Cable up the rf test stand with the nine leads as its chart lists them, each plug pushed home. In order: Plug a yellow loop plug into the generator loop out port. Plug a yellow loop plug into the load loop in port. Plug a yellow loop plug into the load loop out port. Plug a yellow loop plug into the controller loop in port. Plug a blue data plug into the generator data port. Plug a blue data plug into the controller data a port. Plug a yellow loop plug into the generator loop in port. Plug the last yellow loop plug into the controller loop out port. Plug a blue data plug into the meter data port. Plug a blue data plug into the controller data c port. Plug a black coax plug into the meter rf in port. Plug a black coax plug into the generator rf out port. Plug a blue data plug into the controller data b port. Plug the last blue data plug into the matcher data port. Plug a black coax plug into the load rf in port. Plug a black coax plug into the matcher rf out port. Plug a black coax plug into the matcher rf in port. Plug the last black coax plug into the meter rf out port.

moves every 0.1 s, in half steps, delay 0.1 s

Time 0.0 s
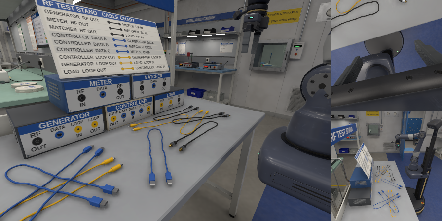C519 R586495422500600501567500574110e614423344

hold
B501504500
B502516500
B505531500
B507544500
B508552500
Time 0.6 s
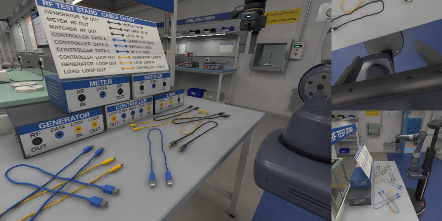C519 R579495417499600501567500574110e609423339

B508556500
B508554500
B508549500
B507539500
R503500503 B504526500
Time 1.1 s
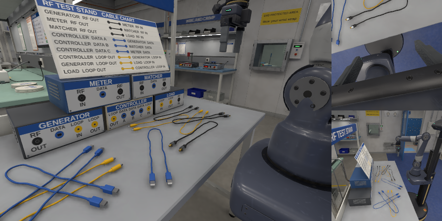C519 R556495398500600501567499574110e586423321

B501512500
hold
hold
hold
hold
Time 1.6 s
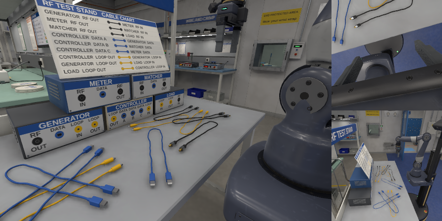C519 R553495396500600501567500574110e581423317

R502502501
R501512502e500512500
R499524502e500524500
R500534500e500536500
R500542500e500540500
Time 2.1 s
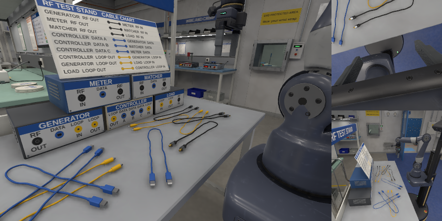C519 R553499396500600501567500574110e581426317

R502552501e499542502
R500548500e500540500
R500542500e500540500
R500540500e500540500
R502538501e500540500
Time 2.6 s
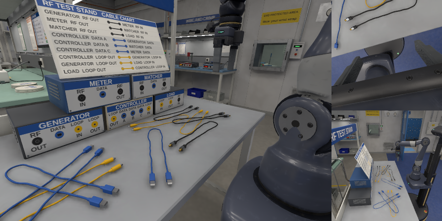C519 R553511396500600501567500574110e581437317

R502538501e500540500
R500540500e500540500
R500542500e500540500
R500538500e500540500
R500536500e500540500
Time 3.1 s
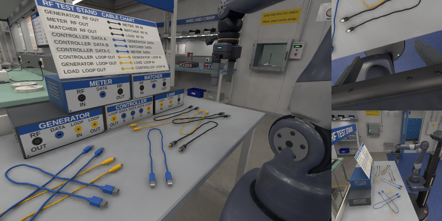C519 R553523396500600501567500574110e581450317

R500540500e500540500
R502538501e500540500
R502538501e500540500
R500540500e500540500
R500538500e500540500
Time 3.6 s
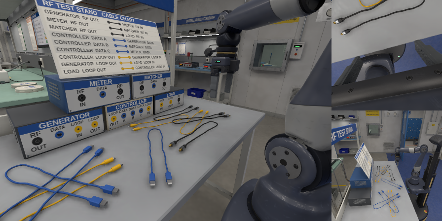C519 R553534396500600501567500574110e581461317

R500530500e501540498
R500518500e501530498
hold
hold
hold
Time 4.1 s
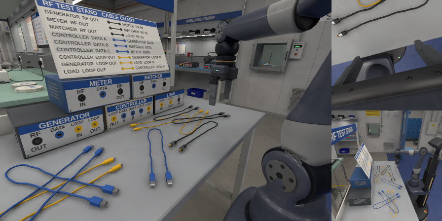C519 R553538396500600501567500574110e581467317

hold
hold
R481508501501492502500
R459516500505482505500
R426528499506468508500
R399536498507456512493
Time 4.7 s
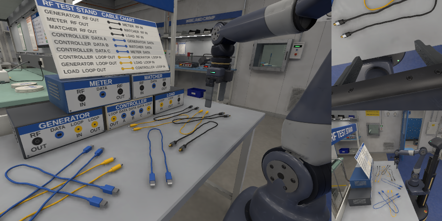C519 R546541395497600503560499580110e581467318

R383540505508450517500
R380540510508448519476
R377536520505446520500
R379532528503446521460
R377530536501446521464
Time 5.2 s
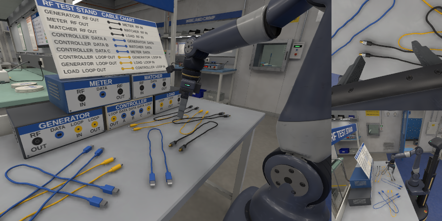C519 R514551398481598503516500599095e575466330

R380528541501448521460
R377526544498446522460
R379526545496448522460
R388534541495450519460
R406540535496458515468
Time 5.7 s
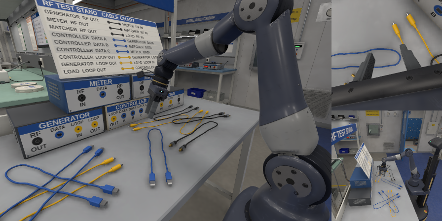C519 R481559408466593487467501594050e555474353

R445544521497474510500
R481542508498490506500
R499524502
hold
hold
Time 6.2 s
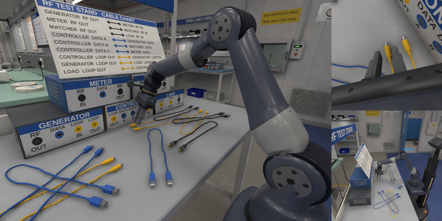C519 R471568412463591479452500588022e544483365

hold
hold
hold
R504496499
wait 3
R499510498500502500500
R495522497
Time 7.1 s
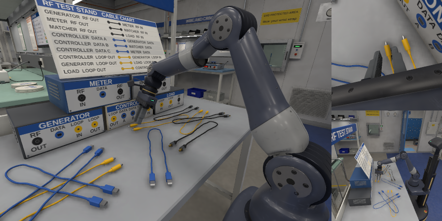C519 R471569412463591480453500588022e544483365

R495530497500502500500
R499530498500502500500
R501524498
R502518499
R502510499
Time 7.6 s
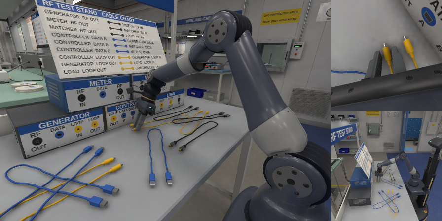C519 R470576411463591480454500589022e542484367

R502504501500500500478
R502502501500500500500
R502502499
hold
R503498497
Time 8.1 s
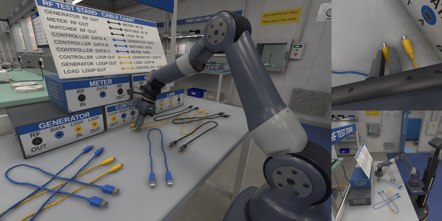C519 R470576412462591481454500589012e542485367

R501484496
R499464498500502500500
R494438492500512500500
R486426482500524500500
R471438468502542501500
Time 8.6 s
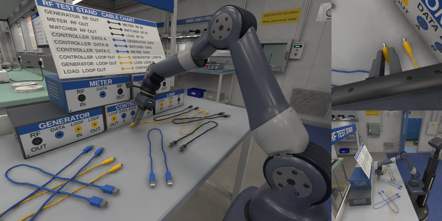C519 R469567410462591483460500591011e544482364

R458460454500560500500
R453476449500566500500
R453480449502568501500
R453488449502570501500
R454494447500570500500
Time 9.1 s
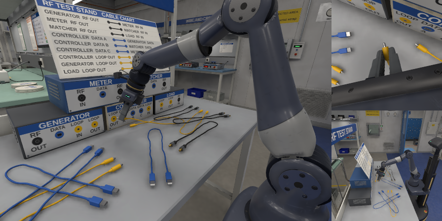C519 R458558398458591507516499599011e547475350

R453502449500568500500
R452508452499566502500
R455524474499550502500
R459536498500532500500
R467532514500516500500
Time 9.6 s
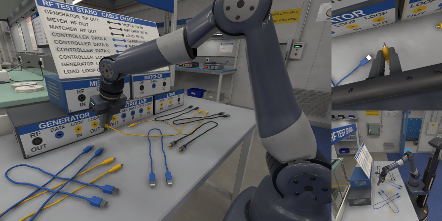C519 R445562387468591527564500577011e538477342

R476520521
R488506513499500502500
hold
R502498501
hold
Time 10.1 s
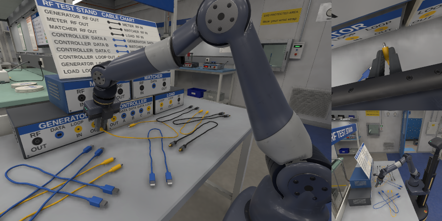C519 R440566390469591529567500574011e531481344

hold
hold
hold
R496496507
R490494516500502500500
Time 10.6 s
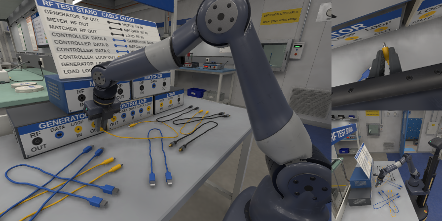C519 R440566390469591529567500574011e531481344

R487496519
R487498519
R488496515
R488498513
R488498513
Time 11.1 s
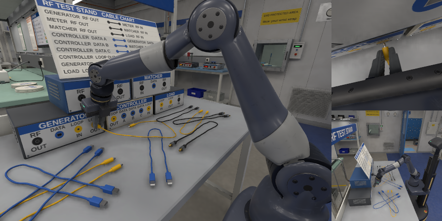C519 R436565394469591529568500573011e528484347

R485498517
R482498520
R479498524
R485498519
R485498517
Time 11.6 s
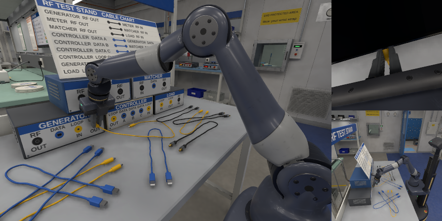C519 R434565396471592527568500573012e525487349

R494498509
R501498502
R504496501
hold
hold
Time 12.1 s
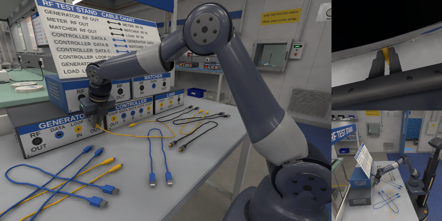C519 R434565396469591528568500573011e526486348

hold
R503496503501500502510
hold
hold
R502498499
R503496497
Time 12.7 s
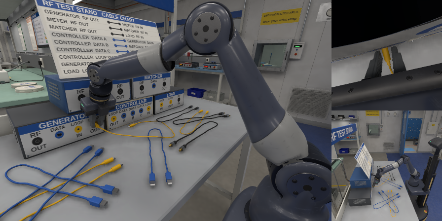C519 R434565396468590529568500573021e526486348

R510482492
R520466487
R546452475502490499500
R572454471504478499500
R589470490508456500500
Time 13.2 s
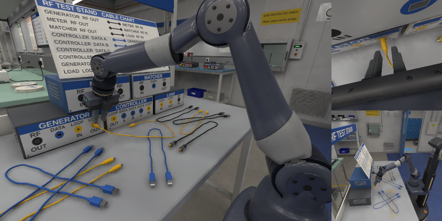C519 R441558392467590528564499577021e532481345

R592496520511438499503
R580506542512430501500
R563508552514432504500
R543508565513432505500
R525508577513432505505
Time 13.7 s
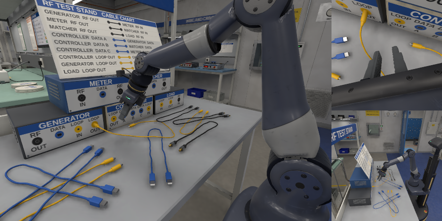C519 R462557403451586513506488599024e551473347

R515514586513430507500
R508522587510434509500
R506532564506452508500
R503540528503478503500
R501532504
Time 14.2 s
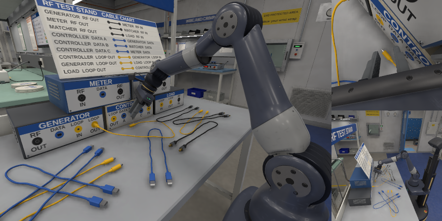C519 R464563421444583494461480590029e547481364

R501514498502500501500
R502502499
hold
hold
R502506499
R500516500
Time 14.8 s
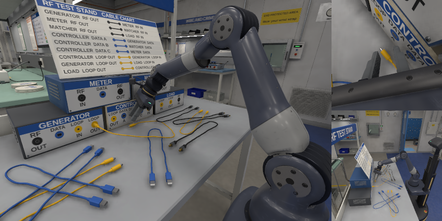C519 R464567421444583495461479590029e545482366

R500526500
R500528500
R502526499
R502524499
R502514499
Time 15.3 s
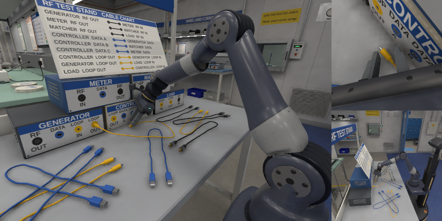C519 R464573421445583495461479590029e544484367

R502504501500500500470
hold
hold
hold
hold
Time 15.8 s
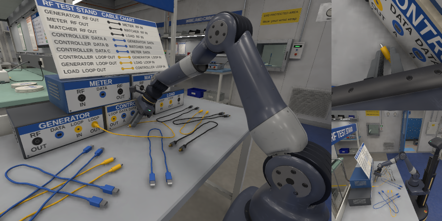C519 R464575421445583495461480590012e543485368

hold
hold
R501490498
R501474498
R509450504500506500500
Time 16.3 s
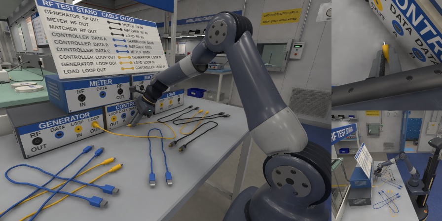C519 R464575421445583495461480590011e544484368

R523434514498514499500
R547442533494530498500
R573466552490550497500
R592482565488564499500
R600490567488568499500
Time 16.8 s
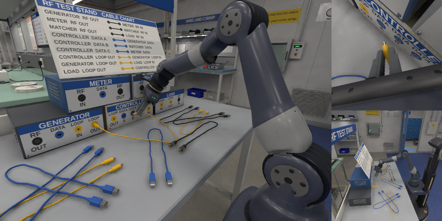C519 R476561430446584506488485598011e553478363

R600492567490566499500
R598490567489566501500
R596490566489566503500
R596490566491566504500
R571504562493554504500
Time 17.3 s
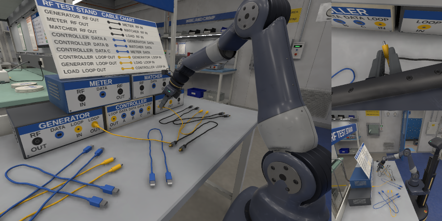C519 R502559449455585528549497587011e562476362

R531524554495536503500
R501532544498518501500
R484522529500506500500
R483510516
hold
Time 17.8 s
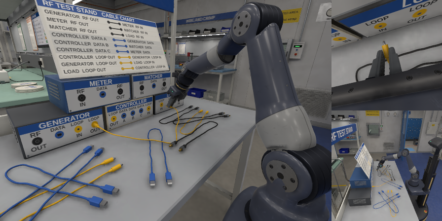C519 R507564460461585535568501574011e560479369

hold
hold
hold
R514498487
R524498471
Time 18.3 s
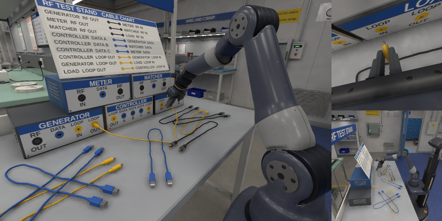C519 R506564461461585536568500574011e560480370

R520498447
R505502425
R475502413499500498500
R451502411
R440504412497502497500
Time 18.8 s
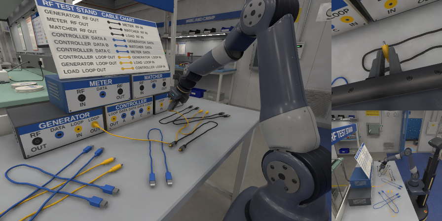C519 R507565446461585536568500574011e562474359

R441506416
R457522435499500498500
R474538458
R487542480
R496532493
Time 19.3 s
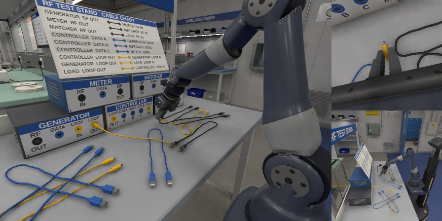C519 R494570427464586535568499573011e559472351

R502518499
R502504501500500500511
R502498501
hold
hold
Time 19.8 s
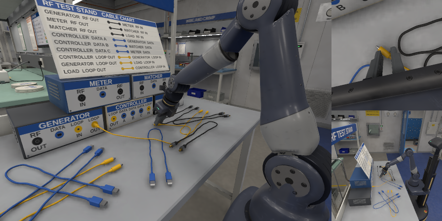C519 R494574426463586535568499573022e557473353

hold
R502488501
R500476500
R499466502497500497500
R499464502493500494500
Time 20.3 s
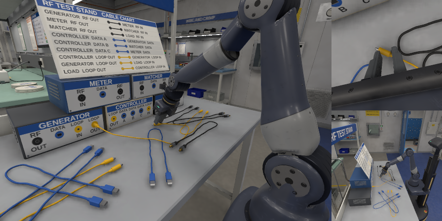C519 R494572426463586535568500573022e558473352

R497476503492500492500
R495492503492498492500
R497502503493498494500
hold
hold
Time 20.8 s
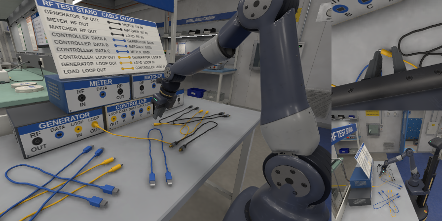C519 R493567427469591529568500574022e557473353

R502498499
R502498499502498501500
R500494500502488501500
R500492500500476500500
R499486498498456499500
